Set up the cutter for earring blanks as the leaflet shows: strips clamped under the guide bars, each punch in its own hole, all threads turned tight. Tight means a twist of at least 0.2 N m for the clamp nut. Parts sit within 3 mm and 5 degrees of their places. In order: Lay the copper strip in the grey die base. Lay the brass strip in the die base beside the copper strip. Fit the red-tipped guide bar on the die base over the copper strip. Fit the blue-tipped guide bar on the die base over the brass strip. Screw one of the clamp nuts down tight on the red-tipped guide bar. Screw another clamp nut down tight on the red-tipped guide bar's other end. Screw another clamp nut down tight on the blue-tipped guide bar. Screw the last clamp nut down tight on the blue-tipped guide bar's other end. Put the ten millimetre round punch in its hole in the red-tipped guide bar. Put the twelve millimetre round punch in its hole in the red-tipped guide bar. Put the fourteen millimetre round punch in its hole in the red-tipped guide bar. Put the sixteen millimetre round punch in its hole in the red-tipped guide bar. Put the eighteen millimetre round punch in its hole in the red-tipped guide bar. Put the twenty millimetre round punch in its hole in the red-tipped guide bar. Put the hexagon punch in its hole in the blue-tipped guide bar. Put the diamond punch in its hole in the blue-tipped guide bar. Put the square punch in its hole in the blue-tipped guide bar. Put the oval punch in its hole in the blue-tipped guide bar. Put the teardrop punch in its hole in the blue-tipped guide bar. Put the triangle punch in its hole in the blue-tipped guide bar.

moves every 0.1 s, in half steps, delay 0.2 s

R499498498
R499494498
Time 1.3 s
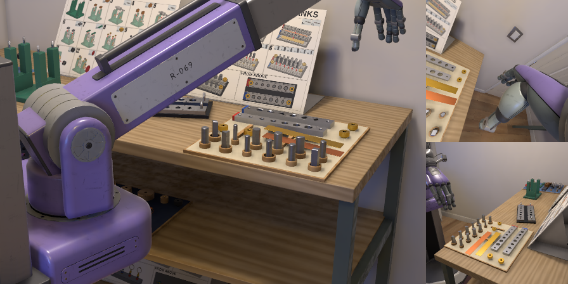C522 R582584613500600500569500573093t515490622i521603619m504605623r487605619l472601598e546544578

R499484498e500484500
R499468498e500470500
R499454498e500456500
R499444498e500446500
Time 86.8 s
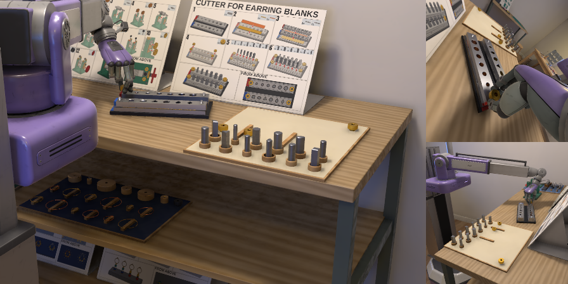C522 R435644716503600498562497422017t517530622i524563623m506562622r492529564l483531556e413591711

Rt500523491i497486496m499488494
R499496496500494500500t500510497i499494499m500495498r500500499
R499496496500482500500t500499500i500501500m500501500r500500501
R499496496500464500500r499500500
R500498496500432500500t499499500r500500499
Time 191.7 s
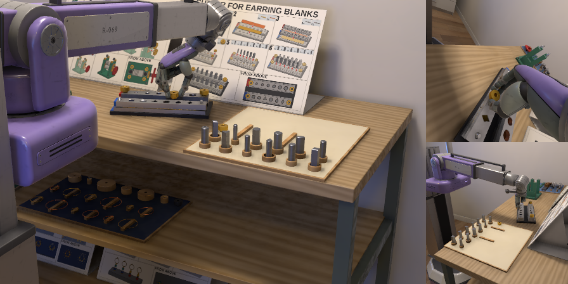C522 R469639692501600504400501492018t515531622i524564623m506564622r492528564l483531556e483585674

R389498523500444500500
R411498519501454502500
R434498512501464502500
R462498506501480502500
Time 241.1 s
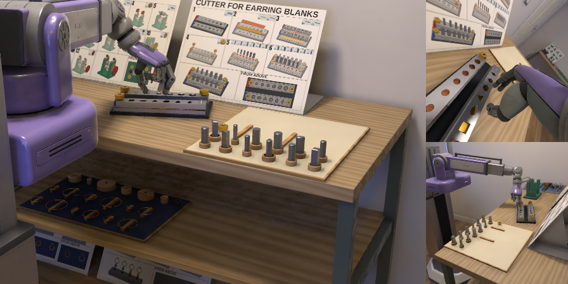C522 R462638692501600499600499502038t515521622i524574623m507574623r492531578l482532570e427584667

R586508450503402501500
R577508449504408499500
R574508446504414499500
R571506445502416499500
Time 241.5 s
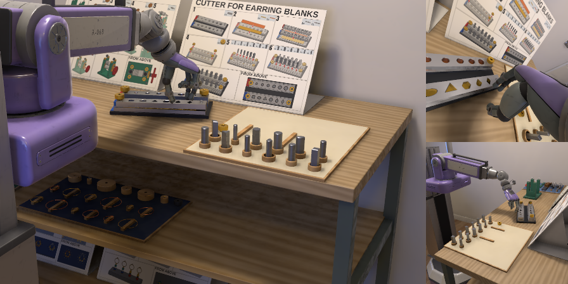C522 R479640683500600499576501565038t515521622i524574623m507574623r492531578l482532570e448585642

R571506443503416501500
R570508442503414501500
R570508437503410501500
R562508442501418502500
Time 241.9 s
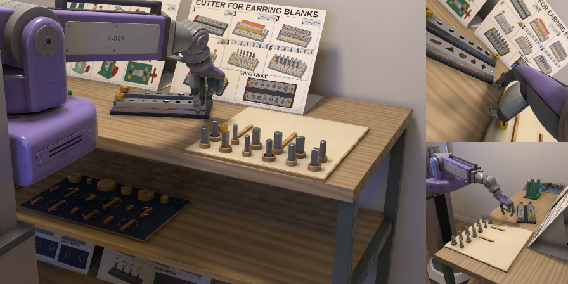C522 R492642672500600500527500596038t515521622i524574623m507574623r492531578l482532570e470587627

R550506451501432502500
R533504468500456500500
R517502483498476501500
R507500491498490501500
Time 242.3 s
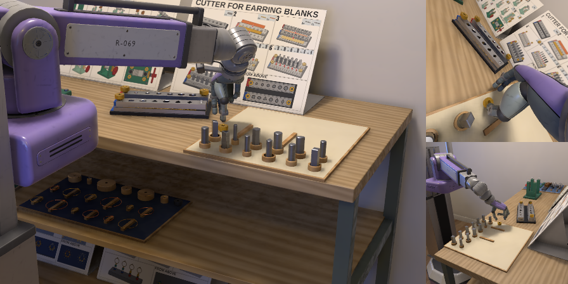C522 R504643662500600501475499597038t515521622i524574623m507574623r492531578l482532570e493589620

R503500497
hold
hold
hold
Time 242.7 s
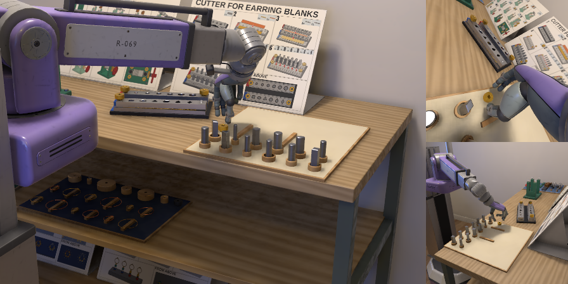C522 R505644660500600500468500595038t515521622i524574623m507574623r492531578l482532570e498589619

hold
hold
R498500501
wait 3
R497504499
R497510499
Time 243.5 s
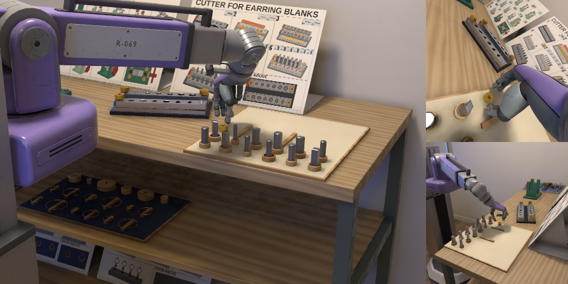C522 R505644660500600500468500595038t515521622i524574623m507574623r492531578l482532570e498589620

R497518499
R497524499
R499524498
R500520500
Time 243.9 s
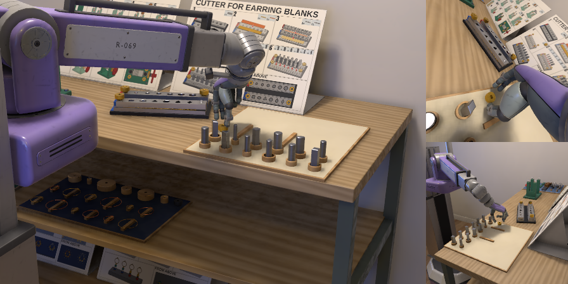C522 R505647660500600500468500595038t515521622i524574623m507574623r492531578l482532570e498591620

R500514500
R499508498
R499502498
hold
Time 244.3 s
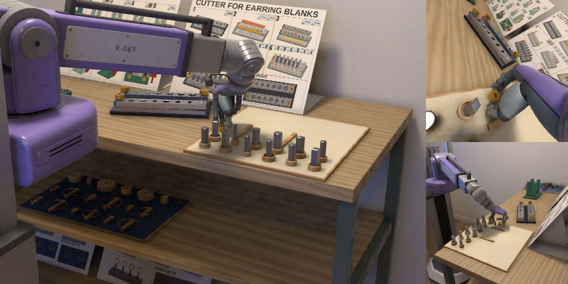C522 R505651661500600500468500595038t515521622i524574623m507574623r492531578l482532570e498595620

hold
Rt500503500i500498500m500497500
Rt500505500i500496500m500496500
Rm500496500
Rt500504500i500497500m500496500
Rt500503500i500497500m500496500
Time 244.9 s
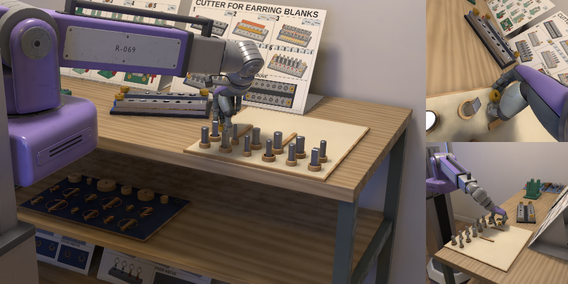C522 R504651660500600500468500595032t515524622i524572623m507571623r492531578l482532570e498595620

Rt500503500i500497500m500496500
Rt500503500i500497500m500496500
Rt500503500i500497500m500496500
Rt500504500i500497500m500501500
Rt500499500i500497500m500501500
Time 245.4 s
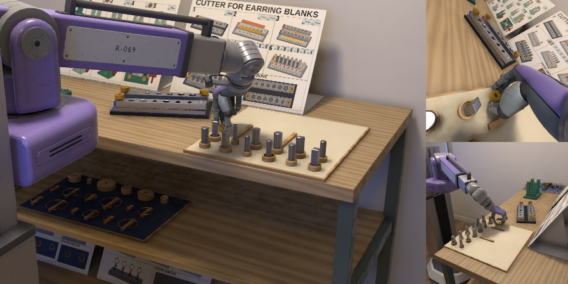C522 R504651660500600500468500595023t515528622i524568623m507566623r492531578l482532570e498595620

Ri500496500
Rt500504499i499500500m500497499
Rt501510497i499497499m499495498r500499497l501500499
Rr500499496l502499496
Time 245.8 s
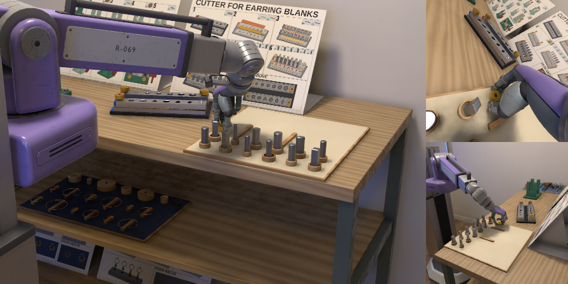C522 R504651660500600500468500595022t515528622i524564623m507567623r492531578l482532570e498595620

Rt501509498i499495499m500495499r500499496
Rt501509498i499495499r500499496l502499496
Rm500494499r500499496l501499496
R500496500t501510497i499494499m500494498r500499496l501499496
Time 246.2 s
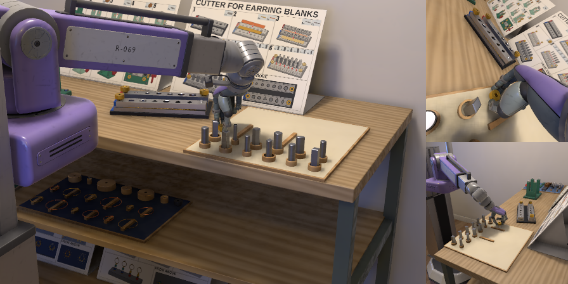C522 R505651660500600500468500595019t515530622i523565623m506566623r492530574l483531566e498595620

R499488498t501511497r500499496l501500496
R499480498r500499496l501500497
R499474498r500499496l501500497
R500468500t500512496r500499496l500500498
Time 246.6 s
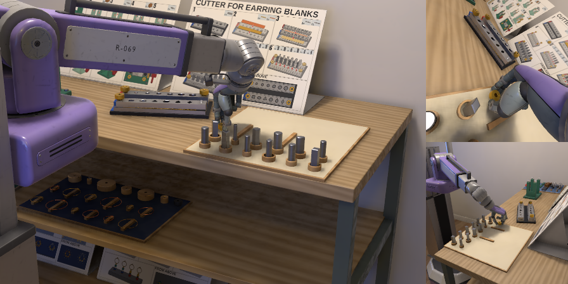C522 R504650660500600500468500595019t515530622i523564623m507565623r492529570l484530561e498594620

R502468499m499494497r500500496
R501474497l500501499
R499484498t501513496m500493497r500500497l500501499
Ri500494498m500493498r500500497
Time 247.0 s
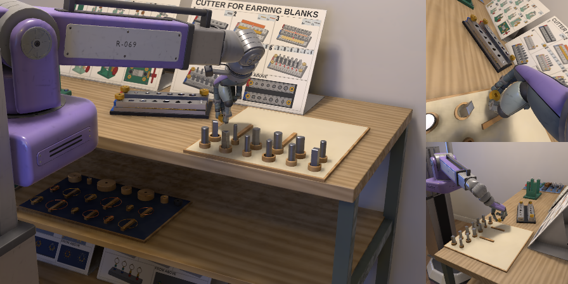C522 R505644660500600500468500595019t514531622i523564623m506565623r492528566l483530558e498590620

hold
hold
R499488503500496500500t501514495m500492497
R497480508500490500500i499494499
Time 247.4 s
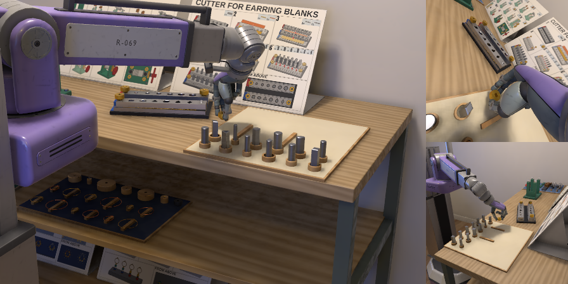C522 R504643660500600500468500595019t514531622i524564623m506565623r492528564l483531556e498588620

R490482523500476500500
R483490539501460502500
R476494556499444503500
R472496568498434501500
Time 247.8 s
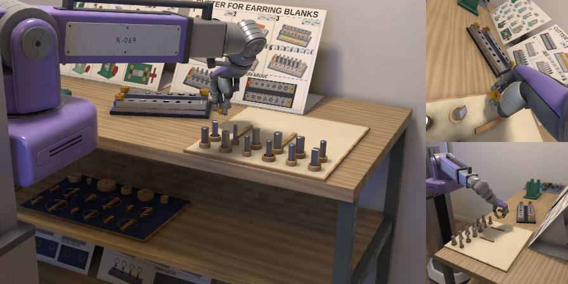C522 R503640664500600500457500590019t514531622i524564623m507565623r492528564l483531556e499586623

R470498573500428500500
R470498573500426500500
R469498571500426500500
R469498570498430501500
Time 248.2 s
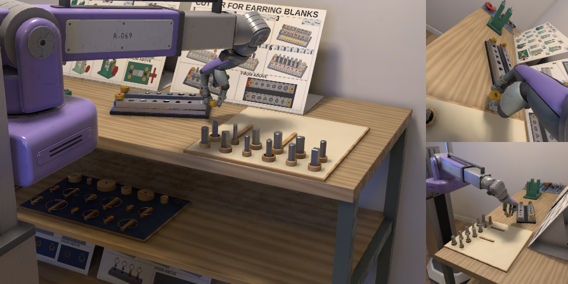C522 R498639677500600499421501562018t514531622i524564623m507565623r492528564l483531556e504586643

R472498562499438503500
R479498551501450502500
R487498533500466500500
R491496516500482500500
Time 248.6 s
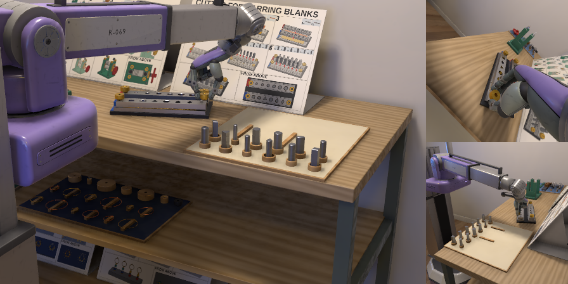C522 R492639691500600499402501520018t514531622i524564623m507565623r492528564l483531556e504586668

hold
hold
R501498497
hold
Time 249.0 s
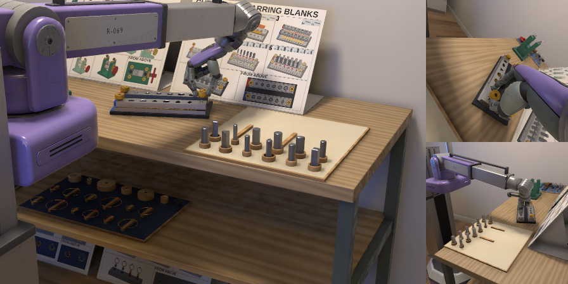C522 R490639694501600499400501507018t514531622i524564623m507565623r492528564l483531556e503586677

hold
R499498498
Rt502514495i498493498
R499500498503500501500
R499502496
R499506496503500501500
R499508496
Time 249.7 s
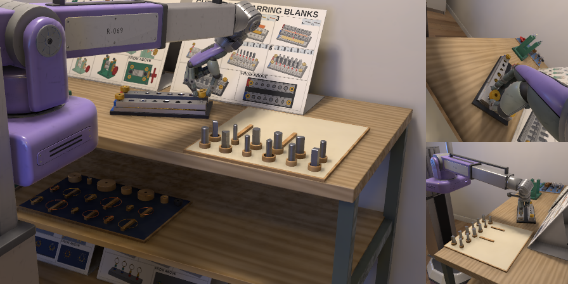C522 R490640695500600499400500508019t514531622i524564623m507565623r492528564l483531556e503586676

R501510497
R501508497
R499504498
R499502498
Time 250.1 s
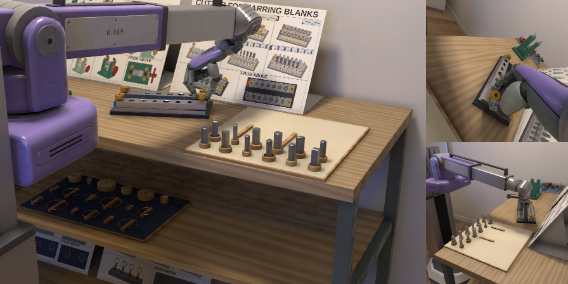C522 R490641694500600500400500508019t515531622i523564623m507565623r492528564l483531556e503588676

hold
hold
R499498498500516500500t502517494i499492499m499491497l501500501
R499498496500536500500t503526489i498487497m499486494r499501499
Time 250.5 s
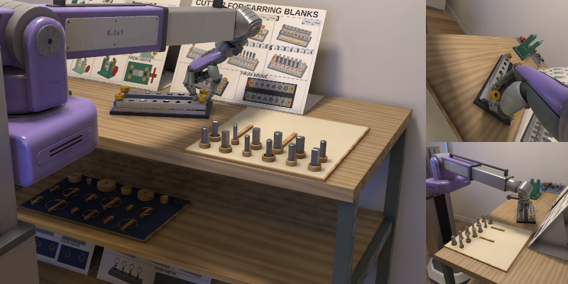C522 R490642694500600500400500508019t515531622i523564622m507565622r492528564l483531556e504589676

R497498497502568499500t504528488i498486496m499485494
R497500499502596499500t504529487i498486495m499484493
R497498499502614499500i498486496
R497498499500618500500
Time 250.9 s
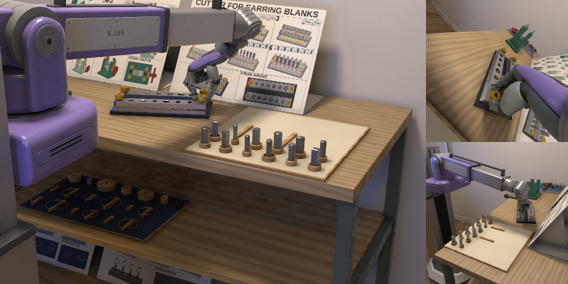C522 R490642694500600500405500531018t514531622i523563623m506564622r492529564l483531557e502589669

R497498499502616499500
R497500499502618499500
R497500499502618499500
R497500499501616497500
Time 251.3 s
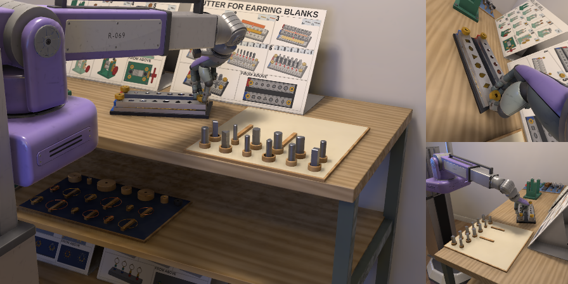C522 R490643694500600499456501590017t514531622i523563623m505564622r492529564l483531557e490588652

R497500499501612497500
R498498501501608497500
R498498501501608497500
R498500501501610497500
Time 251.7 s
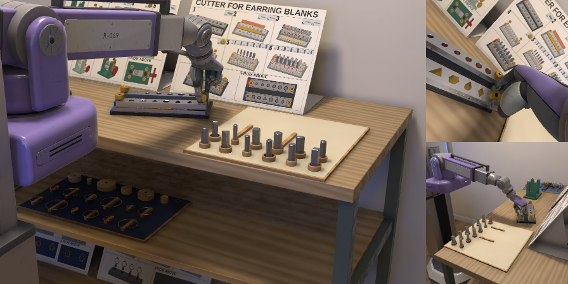C522 R490643694499600499534501594017t514532621i524563623m505564622r492529564l483531557e471588646

R500500500499612498500
R500498500499614498500
R500498500497618499500
R502500499497618499500
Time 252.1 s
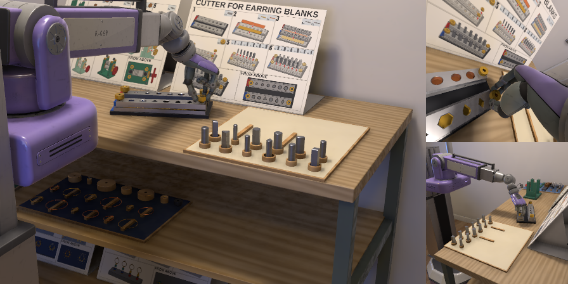C522 R490643695499600501589501545017t514532621i524564623m505564622r492529564l483531557e457588656

R502500499497618499500
R502498499497618499500
R502498499498616501500
R502500499498614501500
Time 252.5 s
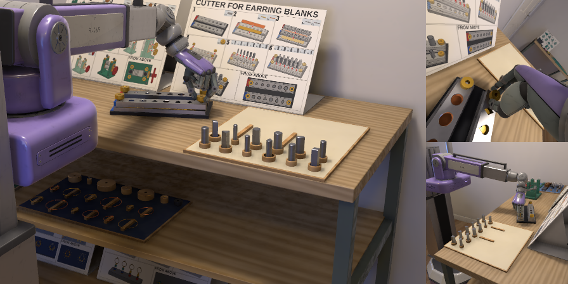C522 R490643695500600501594500465017t514532621i524564623m505564622r492529564l483531557e455589677

R501498497496596501500
R501498497496568501500
R501498497499538503500
hold
